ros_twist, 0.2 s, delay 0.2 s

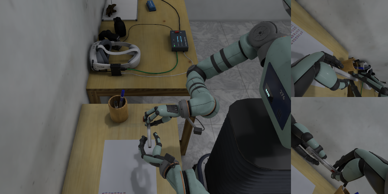R 530 29 176, 66 7 -74, 75 1 67, 8, tips 13 28 105, 20 47 106, 5 48 105. L 529 84 169, 6 -100 3, -82 -3 57, 30, tips 12 -18 104, 20 -60 106, 5 -60 105. Camera 540 479 843, 0 -65 -76, -100 0 -1

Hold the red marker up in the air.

right_twist: {linear: {x: 0.000, y: 0.000, z: 0.000}, angular: {x: 0.00, y: 0.00, z: 0.00}}
right_gripper: {position: 0.000}
right_thumb: {thumb_x: 0.000, thumb_y: 0.000, thumb_z: 0.000}
right_index: {index_x: 0.000, index_y: 0.000, index_z: 0.000}
right_middle: {middle_x: 0.000, middle_y: 0.000, middle_z: 0.000}
left_twist: {linear: {x: 0.002, y: -0.037, z: 0.001}, angular: {x: 0.00, y: 0.00, z: 0.00}}
left_gripper: {position: 0.030}
left_thumb: {thumb_x: 0.000, thumb_y: 0.000, thumb_z: 0.000}
left_index: {index_x: 0.000, index_y: 0.000, index_z: 0.000}
left_middle: {middle_x: 0.000, middle_y: 0.000, middle_z: 0.000}
